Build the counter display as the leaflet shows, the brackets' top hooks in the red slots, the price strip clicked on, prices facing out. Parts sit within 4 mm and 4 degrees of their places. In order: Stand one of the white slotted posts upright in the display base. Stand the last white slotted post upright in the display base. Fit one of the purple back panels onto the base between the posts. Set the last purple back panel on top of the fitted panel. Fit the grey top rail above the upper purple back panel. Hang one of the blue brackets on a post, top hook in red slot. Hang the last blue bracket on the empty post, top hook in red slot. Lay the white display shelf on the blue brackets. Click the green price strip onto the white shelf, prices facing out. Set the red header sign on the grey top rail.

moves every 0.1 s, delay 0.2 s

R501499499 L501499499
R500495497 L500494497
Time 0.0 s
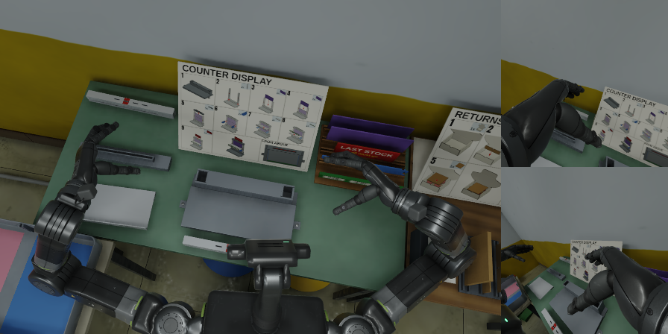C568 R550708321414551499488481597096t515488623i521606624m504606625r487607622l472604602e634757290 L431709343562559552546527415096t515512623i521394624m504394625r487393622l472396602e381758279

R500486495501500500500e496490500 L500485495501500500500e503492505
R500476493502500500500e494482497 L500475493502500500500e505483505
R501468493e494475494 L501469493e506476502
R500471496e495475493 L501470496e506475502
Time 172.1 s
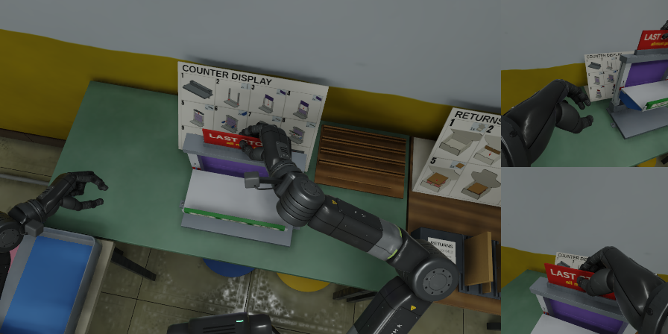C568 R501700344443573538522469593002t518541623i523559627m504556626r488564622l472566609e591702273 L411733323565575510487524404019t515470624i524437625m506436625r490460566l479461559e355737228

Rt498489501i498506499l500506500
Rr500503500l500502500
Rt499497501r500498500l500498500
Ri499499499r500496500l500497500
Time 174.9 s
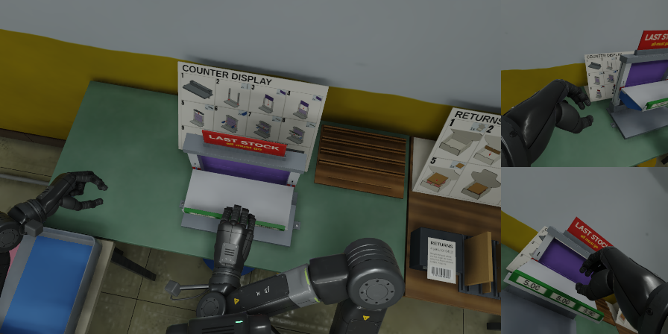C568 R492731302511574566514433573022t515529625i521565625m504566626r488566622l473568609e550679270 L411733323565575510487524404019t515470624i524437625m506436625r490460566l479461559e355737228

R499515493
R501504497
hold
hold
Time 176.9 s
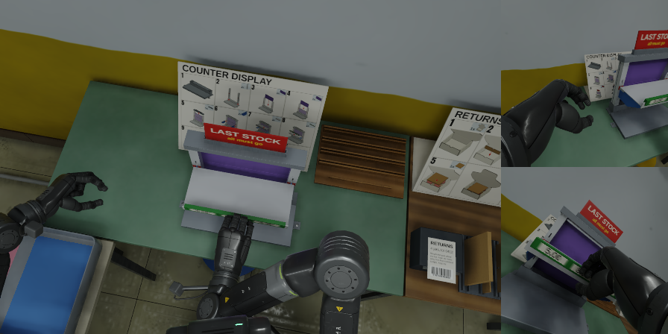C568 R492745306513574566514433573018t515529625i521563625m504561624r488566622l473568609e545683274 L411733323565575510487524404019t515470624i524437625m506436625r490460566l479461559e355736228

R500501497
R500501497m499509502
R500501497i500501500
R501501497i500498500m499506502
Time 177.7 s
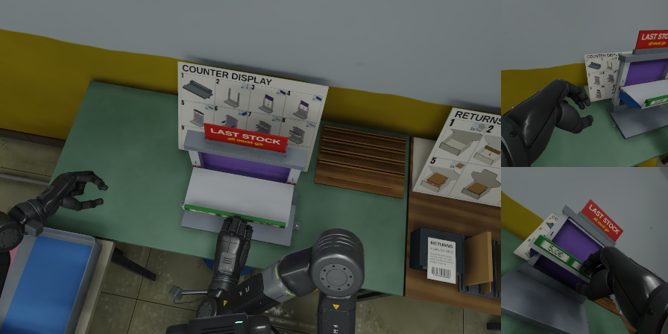C568 R492747304513574566514433573025t515529625i521567626m504570627r487566622l473568609e544684275 L411733323565575510487524404019t515470624i524437625m506436625r490460566l479461559e355736228

R501500498m500501500
R501500498
R501500497m500499500
R500500496m500498500
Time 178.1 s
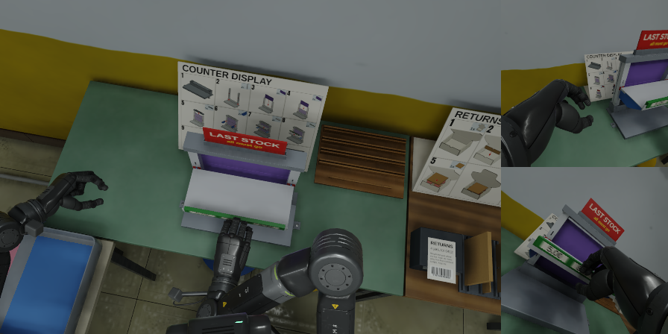C568 R492747303513574566514433573024t515529625i521566625m504569626r487566622l473568609e543684275 L411733323565575510487524404019t515470624i524437625m506436625r490460566l479461559e355736228

R500500495m500497499
R500500494
R499500490
R499500488m500499500
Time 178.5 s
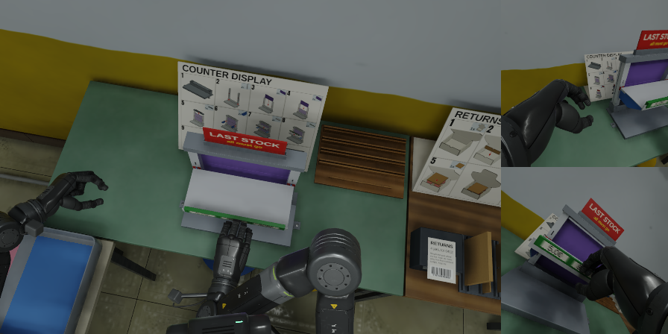C568 R492747302513574566514433573023t515529625i521566625m504567626r487566622l473568609e542684275 L411733323565575510487524404019t515470624i524437625m506436625r490460566l479461559e355736228

R500499491
hold
R501499499
hold
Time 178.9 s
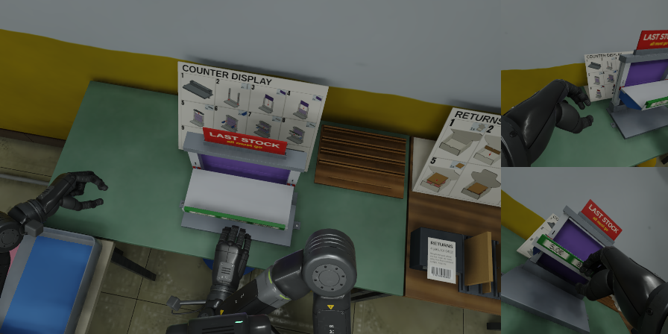C568 R491748299513574566514433573022t515529625i521566625m504565625r487566622l473568609e540684275 L411733323565575510487524404019t515470624i524437625m506436625r490460566l479461559e355736228

B499500500
B491500500
B476500500
B460500500
B450500500
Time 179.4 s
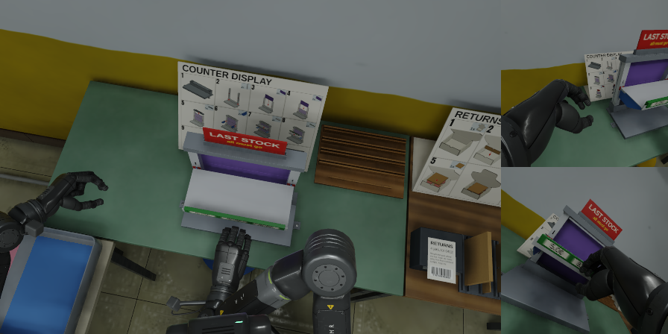C568 R491748297513575565514434573022t515529625i521566625m504565625r487566622l473568609e540684270 L411734322565575510487524404019t515470624i524437625m506436625r490460566l479461559e355737223

B448500500
B452500499
B464500499
B481500500
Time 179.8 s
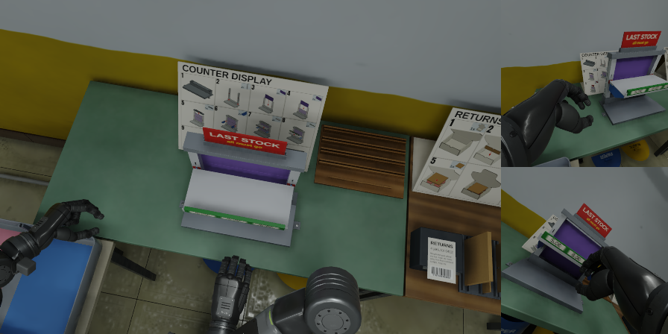C568 R491747277513574566514433573022t515529625i521566625m504565625r487566622l473568609e540684254 L411732302565575511487525404019t515470624i524437625m506436625r490460566l479461559e355736207

hold
hold
hold
hold
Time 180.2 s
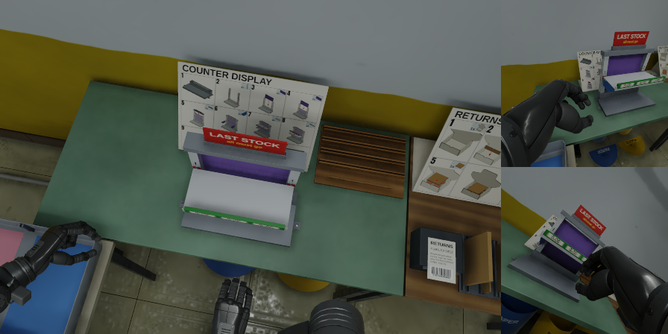C568 R491747268513574566514433573022t515529625i521566625m504565625r487566622l473568609e540684245 L412732293565575511487525404019t515470624i524437625m506436625r490460566l479461559e356736198

hold
hold
hold
hold
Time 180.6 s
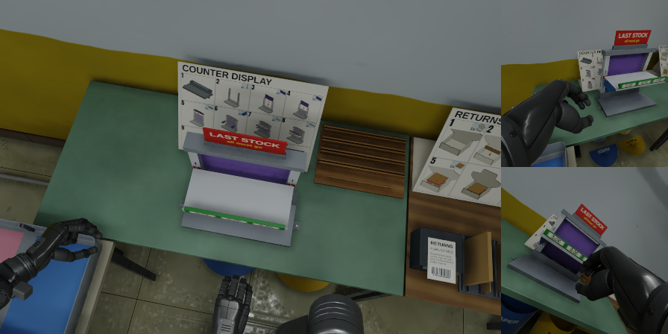C568 R491747269513574566514433573022t515529625i521566625m504565625r487566622l473568609e540684245 L412732293565575510487524404019t515470624i524437625m506436625r490460566l479461559e356736198

hold
hold
hold
hold
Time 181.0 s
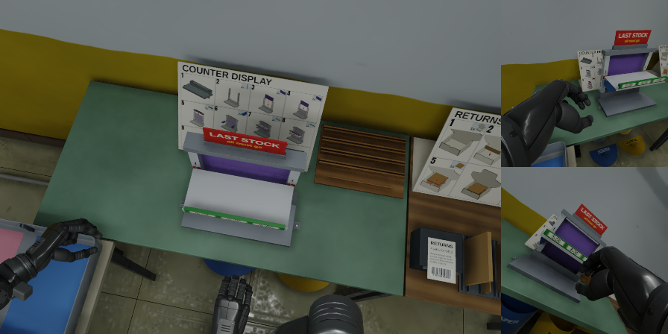C568 R491748269513574565514433573022t515529625i521566625m504565625r487566622l473568609e540684245 L412733294565575510487524404019t515470624i524437625m506436625r490460566l479461559e356736198

hold
hold
hold
hold
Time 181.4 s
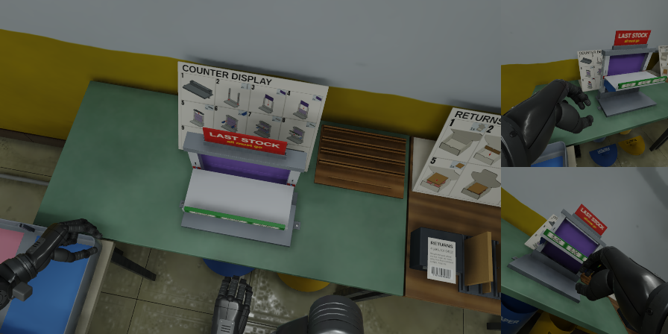C568 R491748269513574565514433573022t515529625i521566625m504565625r487566622l473568609e540684245 L412733294565575510487524404019t515470624i524437625m506436625r490460566l479461559e356736198

hold
hold
hold
hold
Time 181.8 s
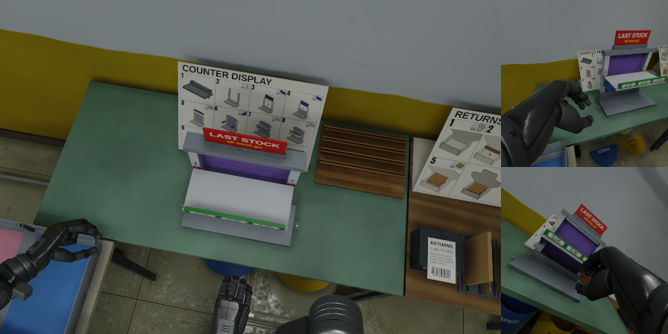C568 R491748269513574565514433573022t515529625i521566625m504565625r487566622l473568609e540684245 L412733294565575510487524404019t515470624i524437625m506436625r490460566l479461559e356736198

done
